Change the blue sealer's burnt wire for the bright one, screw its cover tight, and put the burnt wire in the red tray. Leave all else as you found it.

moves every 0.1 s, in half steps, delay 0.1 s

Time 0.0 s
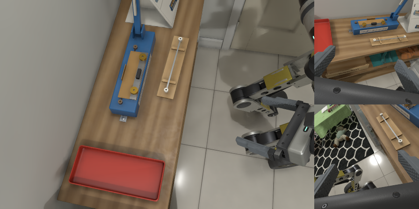C568 R543664423478552417411523538110e606683484 L542644297429552547559507581110e605671231

hold
R500496500 L500496500
R500486500e500486500 L500486500e500486500
R500474500e500472500 L500474500e503472500
R500462500e500462500 L500462500e500462500
R500452500e497456500 L500454500e493456500
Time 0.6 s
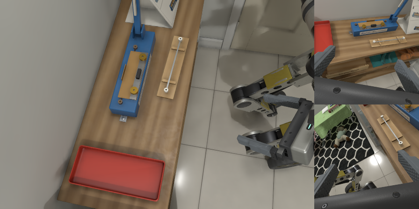C568 R543660423479552417410523538110e606680484 L542639296429552547559507581110e605668231

R500446500e496450501 L500446500e491452502
R500452500e498454501 L500450500e497452500
R500460500e500460500 L500458500e500458500
R500462500e500460500 L500462500e500460500
R500462500e500462500 L500464500e500462500
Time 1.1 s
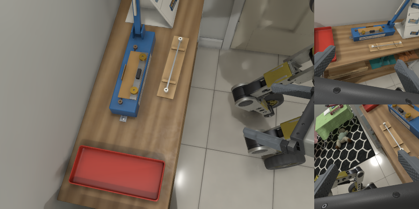C568 R543647423478552417411523538110e606668485 L542626296429552547559507581110e603655231

R500462500e500462500 L500462500e500464500
R500462500e500462500 L500460500e500462500
R500462500e500462500 L500462500e500462500
R500464500e502464499 L500464500e502464499
R500460500e500460500 L500460500e500460500
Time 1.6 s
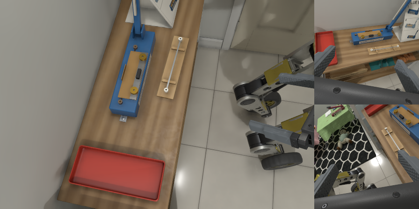C568 R543636423478552417411523538110e606657485 L542616296429552547559507581110e603645231

R500462500e500460500 L500462500e500460500
R500466500e502464499 L500466500e503464500
R500472500e506468498 L500474500e513466497
R500486500e506480498 L500486500e510478497
hold
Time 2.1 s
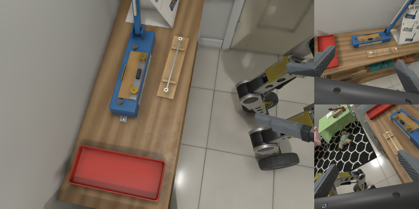C568 R543628423478552417410523538110e606647484 L542607296429552547559507581110e604634231

hold
L500498500
hold
R500498500
R500478500
R500448500
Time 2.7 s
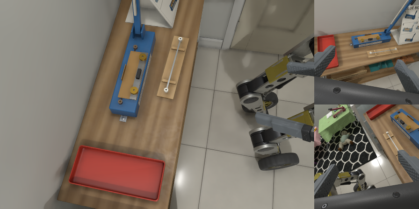C568 R542628423478552417411523538110e607646484 L542607296429552547559507581110e605634231

R500434500
R500434500
R502454499
R502480499
hold
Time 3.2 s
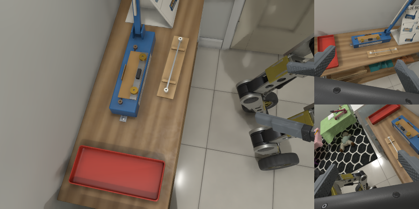C568 R543613423478552417411523538110e601636486 L542607296429552547559507581110e605634231

hold
hold
B505500494
B516500480
B530499462
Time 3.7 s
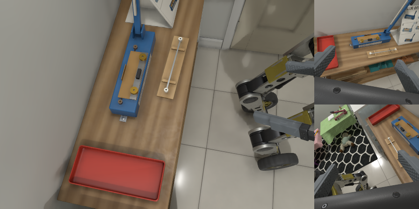C568 R543612424477552418411523539110e601636486 L541607297429552548560508580110e604634231

R494502502 L494502502 B542498448
L495502504 B548497442
L497500502 B546498444
B538498453
B525499468
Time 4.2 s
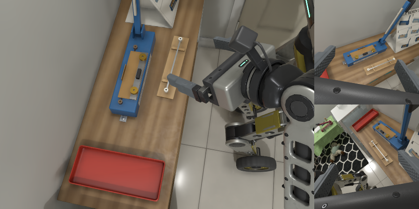C568 R533613439462552424420524556110e603636488 L506607315440552561574507567110e558634237

B510500486
R503498498 L505498496
L506498495
hold
hold
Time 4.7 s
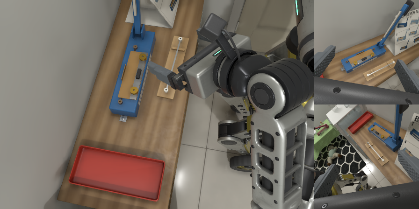C568 R532612441459552425423523559110e604636489 L501607319443552563577507564110e545634240

hold
hold
L490520507480512507460
L478544514461526515460
L466562521446540521460
L461574525435552524476
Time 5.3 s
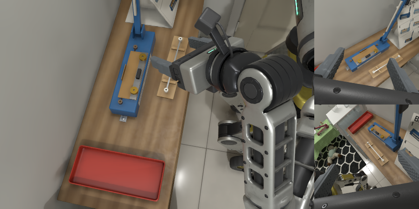C568 R532612442459552425423523559110e604636489 L499611321445558560582520554070e542634243

L459582529431560525500
L458582527431564522500
L459582526436570519500
L459580526439574516500
L459580526443576511500e460496546
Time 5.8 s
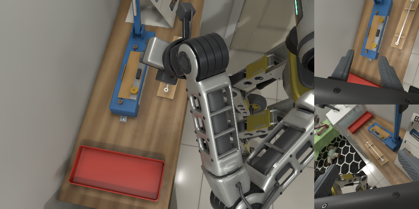C568 R532613442459552425423523559110e604636489 L488633328461581544584551480046e528637254

L461580525445580507500e463484544
L461582525450582503500
L459588526454584500500e465492552
L459598526459586496500e469494552
L463606524464584492500
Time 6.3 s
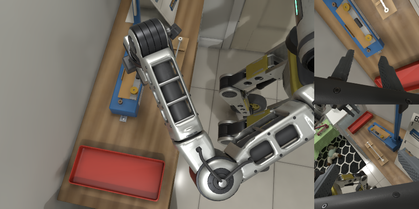C568 R532612442459552425423523559110e604636489 L477657335482596520535526410046e518636268

L469612522471574489500
L473612518479562489500
L480592513487544493500
L488564507494528495500
L494532505498514497500
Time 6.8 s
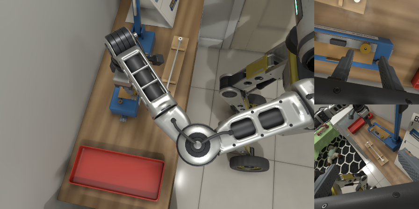C568 R532613442459552425423523559110e604636489 L469685341499600501475501403046e512640283

hold
L500500500
hold
L500500500500500500500
hold
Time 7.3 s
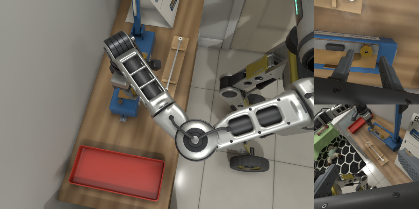C568 R532612442459552425423523559110e604636489 L468689341500600500469500405046e512641284

L500512500500500500496
L500532500
L500540500
L501534502
L501522502
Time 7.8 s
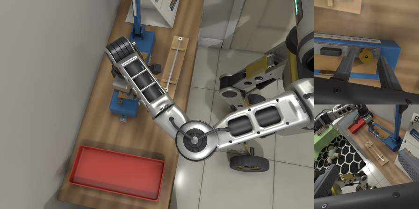C568 R532612442459552425423523559110e604636489 L468696341500600500469500405042e512644285

L500510500498500501500
hold
hold
hold
L500500500500500500475
hold
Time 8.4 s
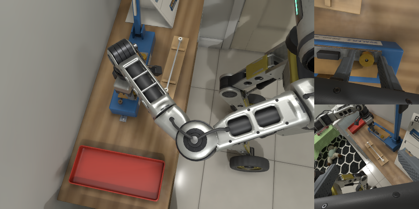C568 R532612442459552425423523559110e604636489 L468698341500600499469499405042e513645285

hold
hold
L500500500500476500500
L500500500500432500500
L500500500500404500490
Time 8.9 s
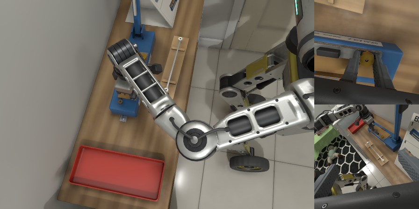C568 R532612442459552425423523559110e604636489 L468698341500600499482499402025e513645285

L500500500500394500500
L500500500501392502500
L500500500501392502500
L500498500500394500500e504516505
L498498501501394502500
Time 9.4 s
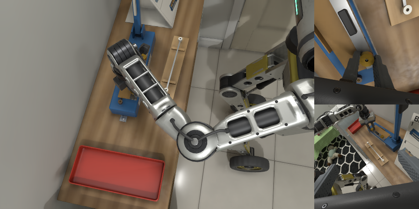C568 R532612442459552425423523559110e604636489 L468698341500600499573499432025e513647286

L498498501501392502500
L498498501501392502500
L498498501501392502500
L498498501501392502500e505518506
L498498501500392503500
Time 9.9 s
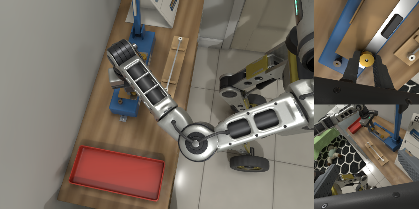C568 R532612442459552425423523559110e604636489 L468698341501600500596500527025e514651287

L498498501500394503500
L498498501498394501500
L498498501498392501500
L498498501500392503500
L497498500500392503500e502506503
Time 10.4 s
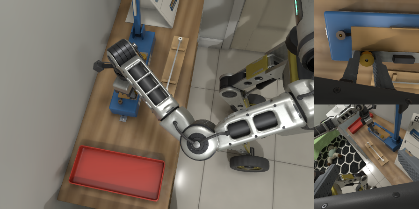C568 R532612442459552425423523559110e604636489 L468698341501600500528500596025e516656289

L497498500498392501500
L497498500500392500500e498498501
L497498500500394500500
L497498500498394501500e498498501
L497498500498392501500e499496498
